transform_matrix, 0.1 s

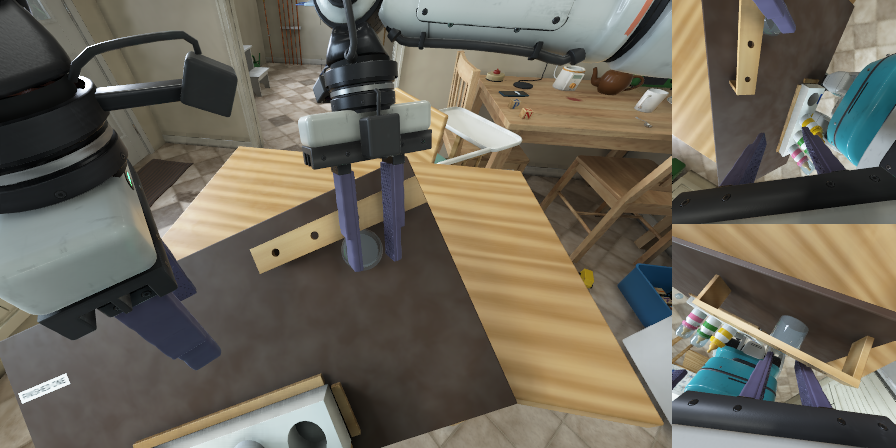R 350 -48 1052, -40 -12 -91, 33 -95 -1, 40. L 259 139 1068, 0 0 -100, -80 -60 1, 66. Base. Head 0 46. Camera 149 0 1310, 70 0 -71, 0 -100 0
right matrix: 0.858 0.325 -0.398 0.350 0.301 -0.945 -0.123 -0.048 -0.417 -0.014 -0.909 1.052; gripper: 0.040
left matrix: 0.595 -0.803 -0.003 0.259 -0.803 -0.595 -0.005 0.139 0.002 0.006 -1.000 1.068; gripper: 0.066
base: 0.000 0.000 0.000
head: 0.002 0.798

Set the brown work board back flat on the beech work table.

right matrix: 0.855 0.331 -0.399 0.355 0.306 -0.943 -0.127 -0.048 -0.418 -0.014 -0.908 1.050
left matrix: 0.595 -0.803 -0.005 0.260 -0.803 -0.595 -0.005 0.140 0.001 0.007 -1.000 1.068
